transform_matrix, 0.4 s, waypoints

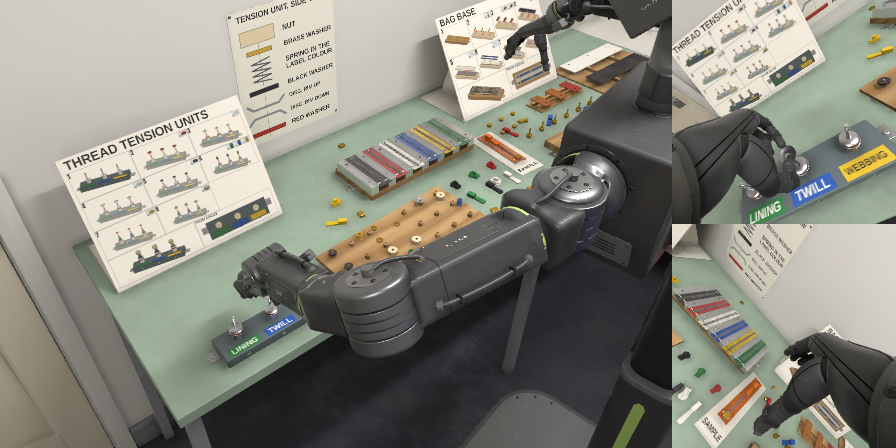R 442 -358 291, 0 0 -100, 100 0 0, 81, tips 13 -10 103, 18 89 104, 3 90 105, -11 90 102, -24 88 86. L 503 425 80, -3 -18 -98, -100 8 2, 10, tips 14 -23 91, 15 -54 92, 6 -37 56, -8 -35 50, -18 -34 45. Base. Camera -157 873 933, 54 -53 -65, -72 -69 -4
right matrix: 0.000 1.000 -0.002 0.442 1.000 0.000 0.002 -0.358 0.002 -0.002 -1.000 0.291; gripper: 0.081; thumb: 0.013 -0.010 0.103; index: 0.018 0.089 0.104; middle: 0.003 0.090 0.105; ring: -0.011 0.090 0.102; little: -0.024 0.088 0.086
left matrix: -0.080 -0.996 -0.031 0.503 -0.981 0.085 -0.175 0.425 0.177 0.017 -0.984 0.080; gripper: 0.010; thumb: 0.014 -0.023 0.091; index: 0.015 -0.054 0.092; middle: 0.006 -0.037 0.056; ring: -0.008 -0.035 0.050; little: -0.018 -0.034 0.045
base: 0.000 0.000 0.000

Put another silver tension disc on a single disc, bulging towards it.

right matrix: 0.000 1.000 -0.001 0.442 1.000 0.000 0.002 -0.358 0.002 -0.001 -1.000 0.291
left matrix: -0.080 -0.996 -0.033 0.504 -0.979 0.085 -0.186 0.425 0.189 0.018 -0.982 0.072; gripper: 0.000; thumb: 0.014 -0.026 0.090; index: 0.015 -0.050 0.091
